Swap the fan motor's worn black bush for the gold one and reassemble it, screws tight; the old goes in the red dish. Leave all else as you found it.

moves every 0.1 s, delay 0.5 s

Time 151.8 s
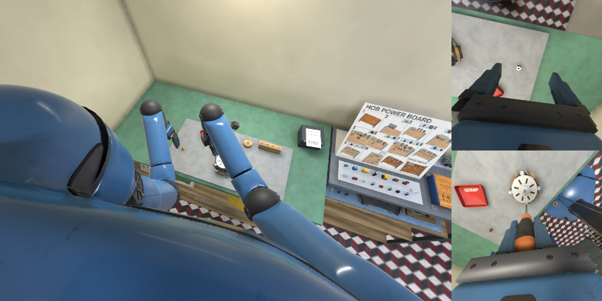C561 R488676351499600500558500418030e524626280 L430690369500600500406500533094e450649294 E525560

R500497499500545500500
R500499498500555500500
R500499498500557500500
R499499499500557499500
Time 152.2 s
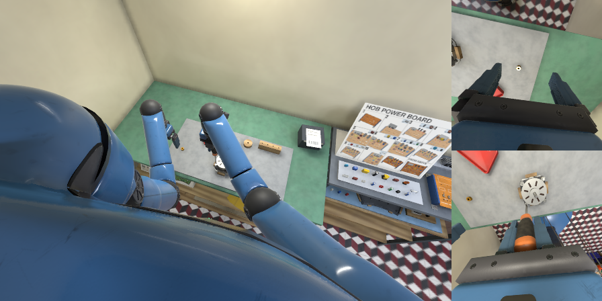C561 R488675351500600500594500466030e524626280 L430690369500600500406500533094e450649294 E525560

R499500500500557499500
R499500500500557500500
R500499499501557500500
R500499499501557500500
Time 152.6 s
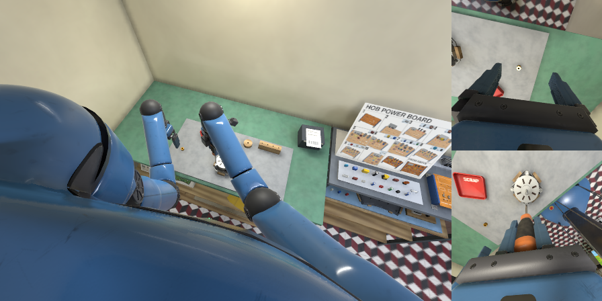C561 R488674350500600500553500415030e524626280 L430690369500600500406500533094e450649294 E525560

R499499499500557500500
R499500500500557500500
R499500500500557500500
R499499500500556500500
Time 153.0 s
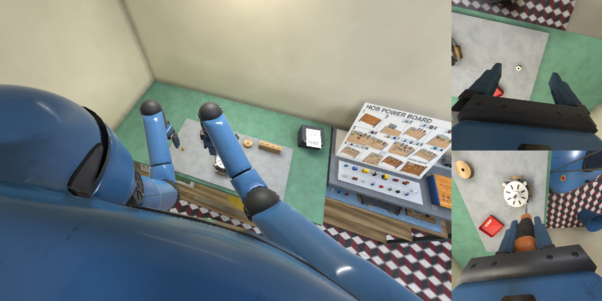C561 R487674350500600500479500402030e524625280 L430690369500600500406500533094e450649294 E525560

R499499501500557500500
R500500501501557500500
R500500500501557500500
R500499500500557500500
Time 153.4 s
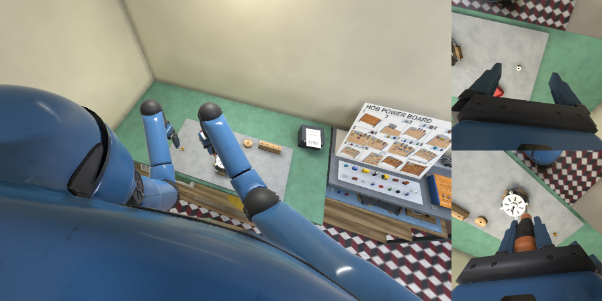C561 R487674350500600500407500463030e524626280 L430690369500600500406500533094e450649294 E525560

R500499501500557500500
R501500501500557500500
R501500500501557500500
R501499500501557500500
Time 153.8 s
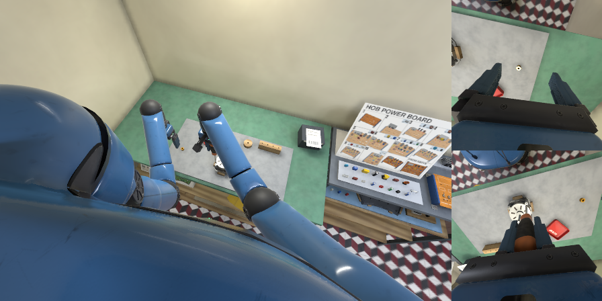C561 R487674350500600500412500547030e523625280 L430690369500600500406500533094e450649294 E525560

R500500500500552500500
R500504500500533500500
R500508500
hold
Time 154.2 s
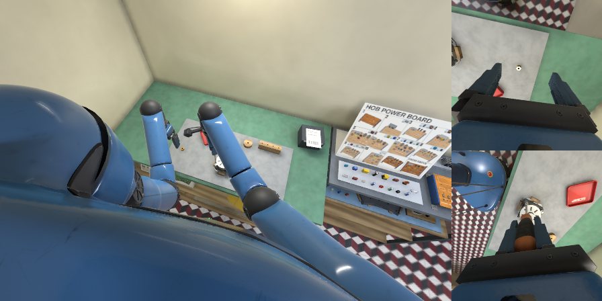C561 R487674351500600500480500598030e523625280 L430690369500600500406500533094e450649294 E525560

R500503500500500500500
hold
hold
R500503500500475500500
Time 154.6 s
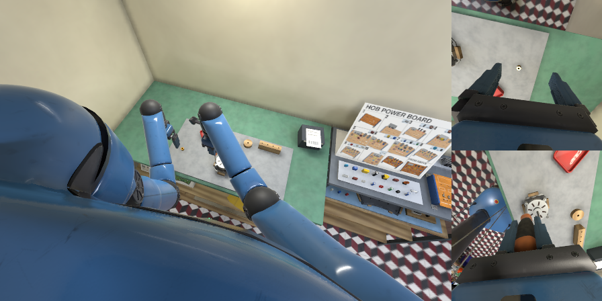C561 R487675351500600500540500592030e523625280 L430690369500600500406500533094e450649294 E525560

R500503499500451500500
R500503499500443500500
R500503499500443500500
R500503499500442500500
R500503499500442500500
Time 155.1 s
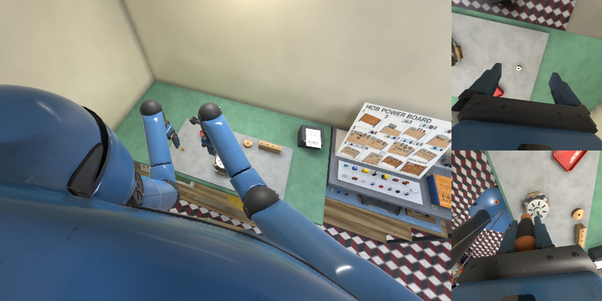C561 R487676351500600500540500591030e523625281 L430690369500600500406500533094e450649294 E525560

R500503499499442500500
R501503499499442500500
R501503499500442500500
R501503499500442500500
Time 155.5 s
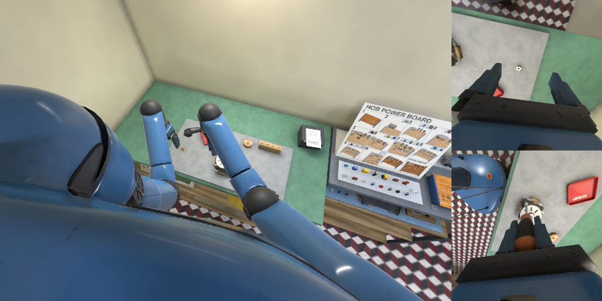C561 R487676351500600500464500593030e523625280 L430690369500600500406500533094e450649294 E525560

R501503499500442500500
R501503499500442500500
R501503500499441500500
R501503500499442500500
